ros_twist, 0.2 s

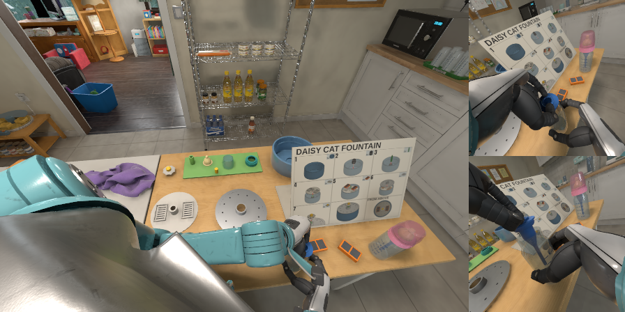R 348 17 55, 41 80 -44, 89 -45 0, 53, tips 16 11 125, 21 79 125, 4 79 125. L 351 17 141, 8 -41 -91, -98 -19 1, 11, tips 18 -29 106, 18 -65 108, 6 -44 68. Base. Head 40 45. Camera 112 52 642, 54 45 -71, 64 -76 0

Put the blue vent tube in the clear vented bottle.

right_twist: {linear: {x: 0.000, y: 0.000, z: 0.000}, angular: {x: 0.00, y: 0.00, z: 0.00}}
right_gripper: {position: 0.038}
right_thumb: {thumb_x: 0.000, thumb_y: 0.000, thumb_z: 0.000}
right_index: {index_x: 0.000, index_y: 0.000, index_z: 0.000}
right_middle: {middle_x: 0.000, middle_y: 0.000, middle_z: 0.000}
left_twist: {linear: {x: -0.011, y: 0.001, z: -0.039}, angular: {x: 0.00, y: 0.00, z: 0.00}}
left_gripper: {position: 0.007}
left_thumb: {thumb_x: 0.000, thumb_y: 0.000, thumb_z: 0.000}
left_index: {index_x: 0.000, index_y: 0.000, index_z: 0.000}
left_middle: {middle_x: 0.000, middle_y: 0.000, middle_z: 0.000}
cmd_vel: {linear: {x: 0.000, y: 0.000}, angular: {z: 0.00}}
head: {pan: 0.00, tilt: 0.00}
